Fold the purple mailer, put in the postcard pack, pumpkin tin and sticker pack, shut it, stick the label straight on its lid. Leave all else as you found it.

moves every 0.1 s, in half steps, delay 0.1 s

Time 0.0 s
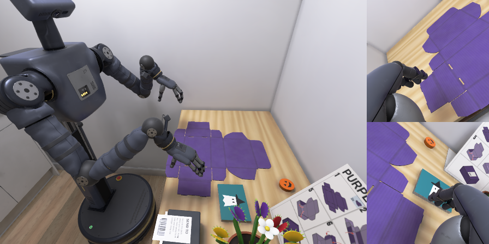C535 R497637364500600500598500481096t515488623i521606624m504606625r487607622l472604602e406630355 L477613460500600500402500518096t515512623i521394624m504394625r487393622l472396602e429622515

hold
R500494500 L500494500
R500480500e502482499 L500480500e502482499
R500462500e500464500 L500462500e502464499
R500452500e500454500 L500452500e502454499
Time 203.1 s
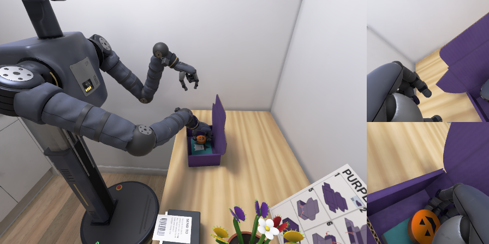C535 R517659431500600500586500551049t516516625i521580625m505580625r488574622l472575609e463586348 L506592454514599501401514497019t515477625i515430625m506457574r490460566l478461560e440614481

Rt500497500i500502500m500503500r500503500l500503500
Rt500497500i500504500m500504500r500505500l500505500
Rt500492500i500507500m500507500r500510500l500510500
Rt500494500i500505500m500504500r500511500l500510500
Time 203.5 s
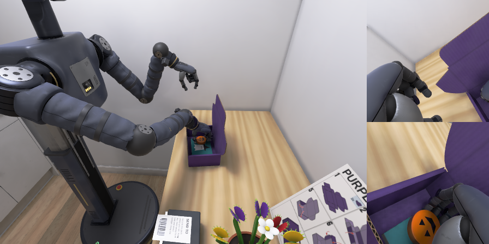C535 R517659431500600500586500551055t516512625i521582625m505583625r488577622l472579609e463586348 L506592454514599501401514497019t515477625i515430625m506457574r490460566l478461560e440614481

Rt499496500i500502500
Rl500503500
hold
Rm499500500
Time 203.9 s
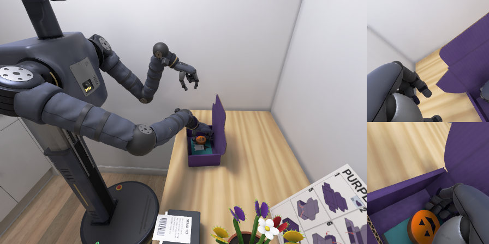C535 R517659431500600500586500551066t515506625i521587625m505587625r487587622l472589609e463586348 L506592454514599501401514497019t515477625i515430625m506457574r490460566l478461560e440614481

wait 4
L499500498
hold
hold
hold
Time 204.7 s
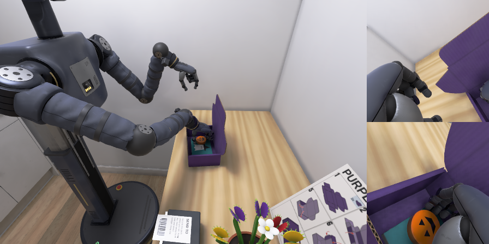C535 R517659431500600500586500551066t515506625i521587625m504587625r487587622l472589609e463586348 L506592454514599501401514497019t515477625i515430625m506457574r490460566l478461560e440614481

R500470500 L496476515501500488500
R500438500 L494454531501500478500
R499414498 L491442539500500471500
R495412494t500501500i500499500m500499500r500499500l501500500e519456474 L489448535499500474500
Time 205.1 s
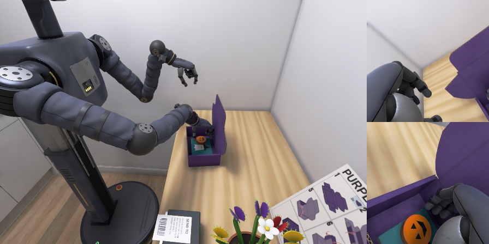C535 R517651431500600500586500551066t515506625i521587626m504587625r487587622l472589609e465584346 L505586458524597501403524497019t515477625i515430625m506457574r490460566l478461560e439614483

R492420477498504496500t500503500i500498500e514460463 L494466520501500482500
R487440456499508494500t500502500i500498500m500498500r500498500l500499500e503474448 L499488507
R480464430498512490500t500502500e491488430
R476480412499516487500t500507500i500496500m500497500r500497500l500498500
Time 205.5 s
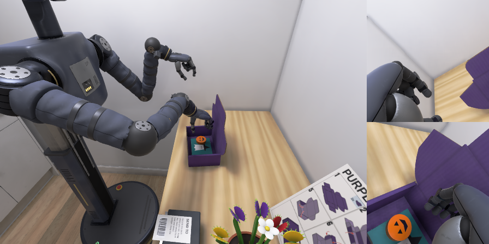C535 R515635424504600500588497548062t515508625i521585625m504585625r488586622l473587610e467576338 L505580462535594501406535497019t515477625i515430625m506457574r490460566l478461560e438614487

R470490404498520486500t500500499i500499500m501500500
R468492403497520484500t500505500i500497500m500498500r500497500l500497500
R468492405497518484500t499500500m500498500e461502421
R470492404498518486500t500504500i500498500m500499500r500497500l500497500e460496424
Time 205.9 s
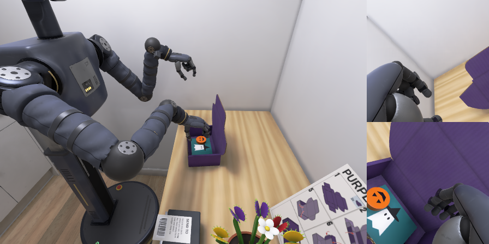C535 R510633404515599497593487535056t515512624i521582626m504584625r488583622l473585610e461577320 L505580462535594501406535497019t515477625i515430625m506457574r490460566l478461560e438614487

R469494402496520486500t500501500i500498500m500497500e455498428
R469494402496520486500t500504500i500498500m500499500r500497500l500498500e449500431
R472492403498520486500t500501500i500498500m500497500e446498432
R470492404497518484500t500503500i500498500m500499500r500497500l500498500e443496436
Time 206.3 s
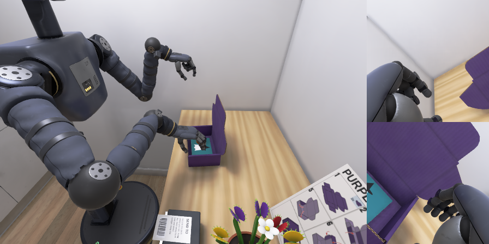C535 R504631383525596493595477522051t515515625i521580626m504581625r488580622l473582610e451577304 L505580462535594501406535497019t515477625i515430625m506457574r490460566l478461560e437614487

R470492404497518484500t500508499i500495500m500497500e439492437
R471494410498518486500t500501500i500499500m500499500e441490445
R484496444499512492500t500506499i500496499m500497500
R494498481t500497500i500501500m500498500
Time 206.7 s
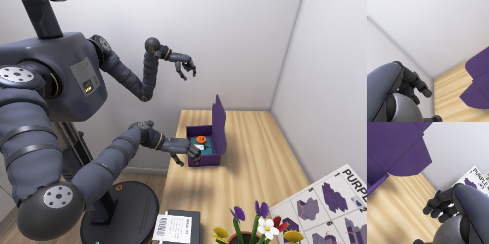C535 R498629363535593488594466510044t515519624i521577626m504579625r488578622l473580610e438575291 L504580462535594501406535497019t515477625i515430625m506457574r490460566l478461560e438614487

Rt500497500i500501500
hold
hold
hold
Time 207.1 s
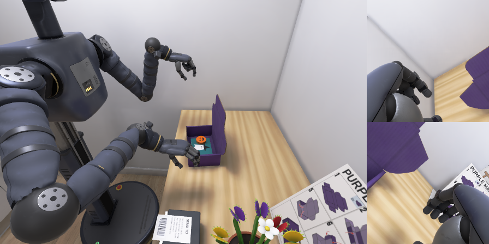C535 R498629363535593487594466510045t515517624i521577625m504577625r488578622l473580610e437575289 L505580462535594501406535497019t515477625i515430625m506457574r490460566l478461560e438614487

R501500497
R501500497
hold
hold
hold
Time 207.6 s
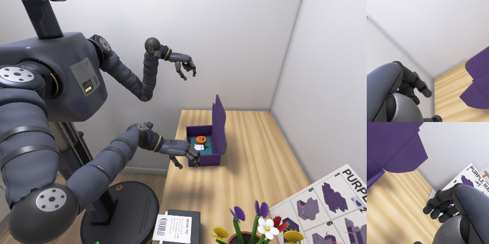C535 R498629362535593487594466510045t515517624i521577625m504577625r488578622l473580610e437575289 L505580462535594501406535497019t515477625i515430625m506457574r490460566l478461560e438614487

B501500499
B510500490
B525499475
L508502499 B539498455
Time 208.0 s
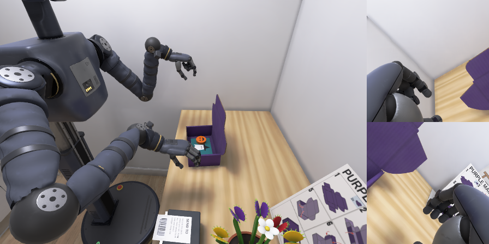C535 R500628362535593487593466510045t515517624i521577625m504577625r488578622l473580610e438575289 L506580462535594501406535497019t515477625i515430625m506457574r490460566l478461560e439614486

R511508495 B545497444
L511504491 B542497449
B531498461
B515498479
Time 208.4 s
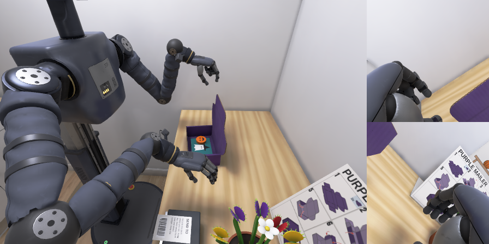C535 R512630344532593483594467497045t515517624i521577625m504577625r488578622l473580610e440575281 L532581442534594497406534509019t515477625i515430625m506457574r490460566l478461560e465614477

L484494509
R489492509 L485494511
hold
hold
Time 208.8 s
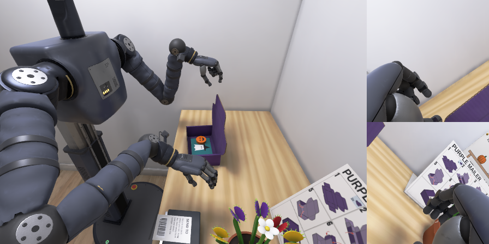C535 R510628342533593482594466495045t515517624i521577625m504577625r488578622l473580610e439575279 L532580439535594496407535512019t515477625i515430625m506457574r490460566l478461560e472614473

hold
R501502497
hold
hold
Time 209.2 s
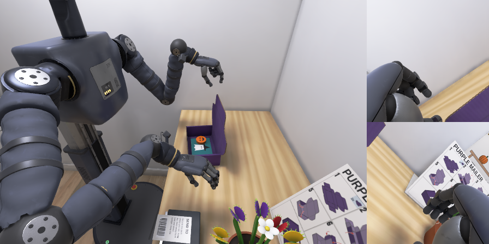C535 R512629341532593482594466495045t515517624i521577625m504577625r488578622l473580610e439575279 L534580439534594496407534511019t515477625i515430625m506457574r490460566l478461560e471614474

hold
hold
Rt500499500i500501500m500499500 B500500500
Rt500493501i499508501m500491497r500494498l500498500
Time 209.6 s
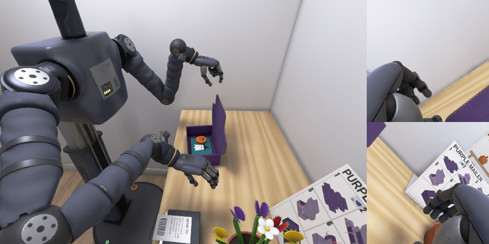C535 R512629342532593482594466495045t515517624i521577625m504577625r488578622l473580610e439575279 L533580439534594496407535511019t515477625i515430625m506457574r490460566l478461560e471614474

Rt500486502i497518501m501475480r501477487l502483497
Rt500477500i495521500m502469460r502466467l506464482
Rt501482499i496519497m501480461r502472453l506462460
Rt500486497m501492475r501486464l503478457
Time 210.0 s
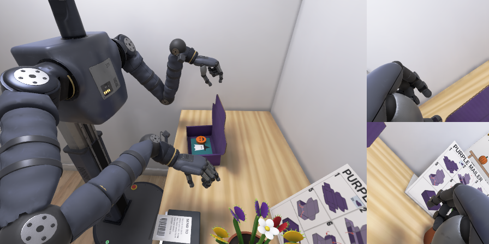C535 R511629342532593482594466495060t515498626i517598626m505547594r489546597l477551599e439575279 L533580439534594496407535511019t515477625i515430625m506457574r490460566l478461560e471614474

Rt500493498m501499488r501497482l501496471
Rm500499494l500501491
Rm500500496r500500498l501500498
Rr500501496l500501498
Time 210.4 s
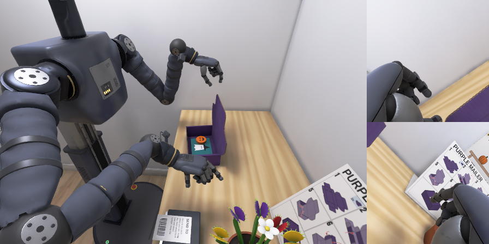C535 R511629342532593482594466495072t515488623i516605624m506544576r490539570l479538562e439575279 L533580439534594496407535511019t515477625i515430625m506457574r490460566l478461560e471614474

Rl500501497
R499490492t500505502i499489502
R492458467t500507501i499491502
R486428443t500505501i500491502m500500499r500500499
R481416434501502502500t500505500i500498500m501500500
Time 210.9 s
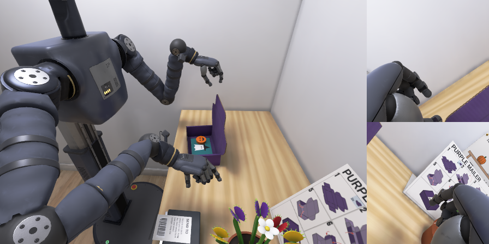C535 R511626339532593482594466495064t515492624i515597625m506544574r490540566l479539559e437572277 L534580439534594496407535511019t515477625i515430625m506457574r490460566l478461560e471614474

R481416434t500502501i500499500m501500500
R483416433t500509502i500493501m500500499r500500499l500500499
R484416435t500501500i500501500m499500500r500500501l501500500
R484416435500502500500t500505500i500496500m499500499r500500499
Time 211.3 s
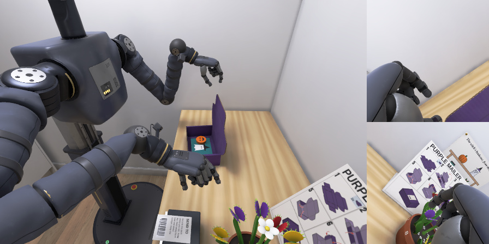C535 R507608325531593482594467494056t515497625i515593626m507544574r490540566l479539559e423559268 L533580439534594496407535511019t515477625i515430625m506457574r490460566l478461560e471614474

R483420433t500509500i500491500m500500497r500500497l500500498
R484426430499504503500t500514501i501485501l500500497
R487442427500506504500t500496499i500506499m500500502r500500501l500500501
R493472420499510507500l500500502
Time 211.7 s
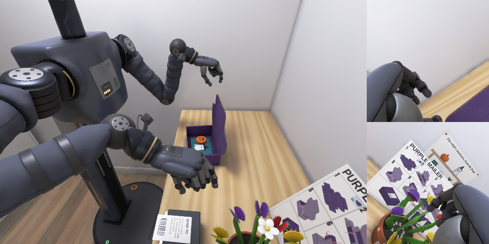C535 R504591310531593481594468493041t515508626i515583627m506544571r490540563l479539557e406549265 L533580439534594496407535511019t515477625i515430625m506457574r490460566l478461560e471614474

R498502411500514509500
R502526405499518512500l500500501
R504540402499522513500
R504544402499522513500
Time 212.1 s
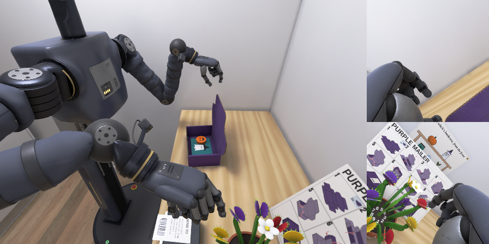C535 R503589292523595478595474484055t515499625i515594625m506544574r490540566l479539559e398547266 L533580439534594496407535511019t515477625i515430625m506457574r490460566l478461560e471614474

R504542402498522514500
R504542402498522514500
R504542402498522514500
R503544403499522513500
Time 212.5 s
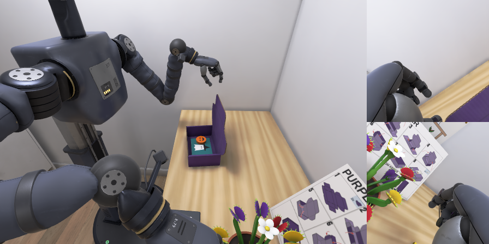C535 R503599270509596475594484469055t515499624i515594625m506544575r490540566l479539560e399548265 L533580439534594496407535511019t515477625i515430625m506457574r490460566l478461560e471614474

R504546406499520512500e528504499
R506554410498518510500e530504498
R506560416498514510500
R506570421499512507500
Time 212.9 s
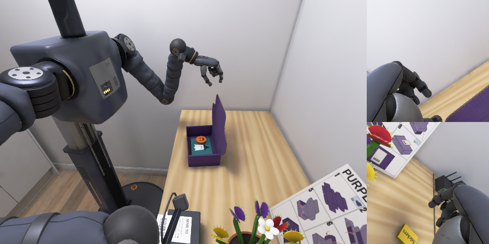C535 R504609250496597474589492455055t515499624i515594625m506544575r490540566l479539560e405549265 L533580439534594496407535511019t515477625i515430625m506457574r490460566l478461560e471614474

R506576425498510505500
R504580426498508505500
R505578428498508505500
R507578427500508504500
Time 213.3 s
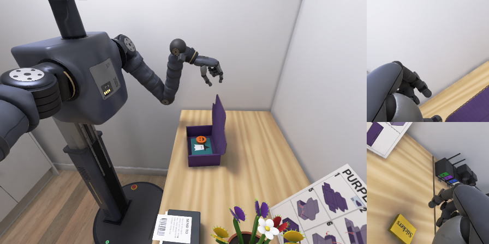C535 R505625233489596475586496448055t515499624i515594625m506544575r490540566l479539560e413554266 L533580439534594496407535511019t515477625i515430625m506457574r490460566l478461560e471614474

R508578429500508504500
R507580427498508505500
R506570436497508503500
R503540463
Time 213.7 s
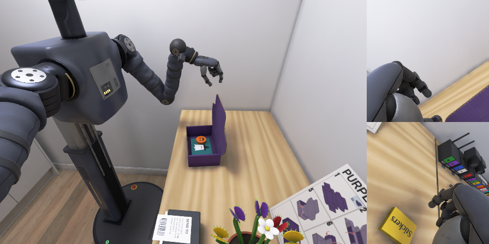C535 R506641218483595475582500443055t515499624i515594625m506544575r490540566l479539560e426562270 L533580439534594496407535511019t515477625i515430625m506457574r490460566l478461560e471614474

hold
hold
hold
hold
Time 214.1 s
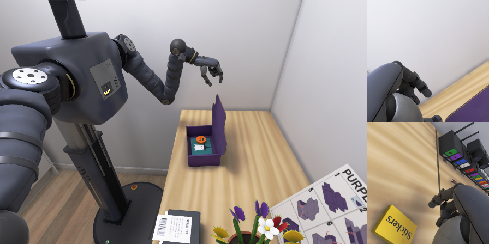C535 R506646213482595475581500442055t515499624i515594625m506544575r490540566l479539560e431566272 L533580439534594496407535511019t515477625i515430625m506457574r490460566l478461560e471614474

hold
R503502501 L502500499
R503502501
L500500500
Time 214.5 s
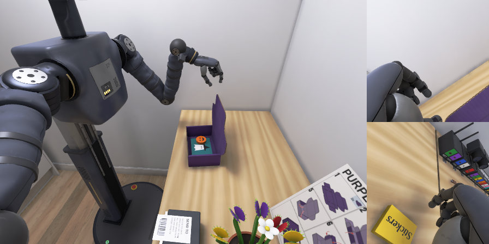C535 R506647213482595475581500442055t515499624i515594625m506544575r490540566l479539560e431566272 L533580439534594496407535511019t515477625i515430625m506457574r490460566l478461560e471614474

R500500500
hold
Rt500501500
R498522501
R497550499501498502500t500501500i500498500
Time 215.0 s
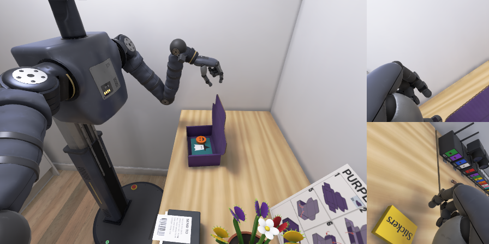C535 R507647213482595475581500442055t515499624i515594625m506544575r490540566l479539560e431566272 L534580439534594496407535511019t515477625i515430625m506457574r490460566l478461560e471614474

R498562501t500503500i500496500
R500554500500498500500t500501500i500499500
R500546500t500501500i500498500
R497540499t500506501i500493501m500500498r500500499l500500499
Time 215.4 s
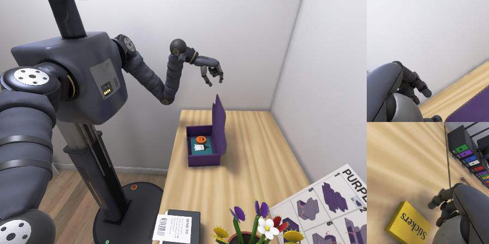C535 R506658213482595475582501443051t515501625i515592625m506544575r490540566l479539560e436573276 L534580439534594496407535511019t515477625i515430625m506457574r490460566l478461560e471614474

R498526501t499500500i500499500m501500500r500500501l501500500
R500510500t500505500i500496500m500500499r500500499
Rt500497500i500502500m500500501r500500501
Rt500503500i500495500m500500499r500500499
